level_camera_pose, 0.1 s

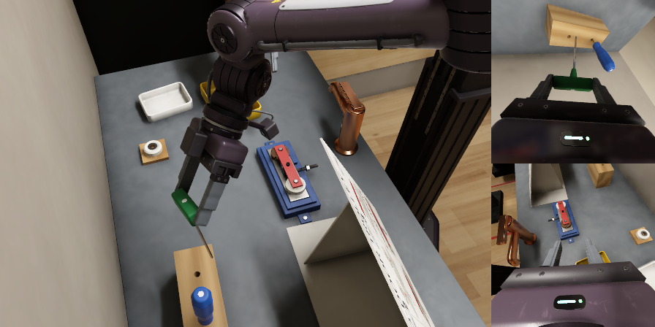R 24 606 758, 6 66 -75, -100 0 -9, 45. L -92 552 367, -39 74 -55, 47 -36 -81, 75. Base. Camera 774, -1 78 63, 100 2 0
R506652439506566425400500491045 L477638342461574445547464419075 B500500500

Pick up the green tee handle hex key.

L477636337457572446566484426065
